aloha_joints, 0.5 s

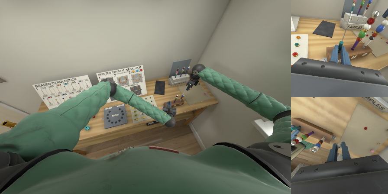R joints 33 59 -48 108 62 -88 -12, 672 -410 167, 1 0 -100, 78 -62 1, 15. L joints 61 2 -123 98 -16 -93 -63, 576 -239 70, 92 -20 -32, -21 -98 0, 10. Torso joints 899. Base. Camera 134 -10 847, 56 -2 -83, -4 -100 0
[1.060, 0.027, -2.148, 1.719, -0.276, -1.621, -1.098, 0.09, 0.579, 1.035, -0.836, 1.893, 1.080, -1.541, -0.216, 0.13, 0.899, 0.000, 0.000, 0.000]

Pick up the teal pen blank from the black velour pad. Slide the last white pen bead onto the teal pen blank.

[1.060, 0.026, -2.147, 1.719, -0.266, -1.618, -1.104, 0.00, 0.592, 0.957, -0.862, 2.078, 1.045, -1.669, -0.001, 0.10, 0.899, 0.000, 0.000, 0.000]
